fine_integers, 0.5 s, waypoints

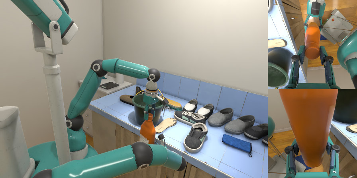R 482 149 83, -48 85 -22, 87 49 0, 60. L 480 153 276, 0 0 -100, -82 -57 0, 38. Camera 296 -619 744, 11 92 -37, 99 -10 5
48188,14895,8300,-9373,-16036,-7435,6016,48024,15270,27598,27837,-14545,0,3793

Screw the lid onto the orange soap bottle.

48173,14894,8306,-9371,-16031,-7428,4993,47970,15228,27144,25161,-18878,76,2812
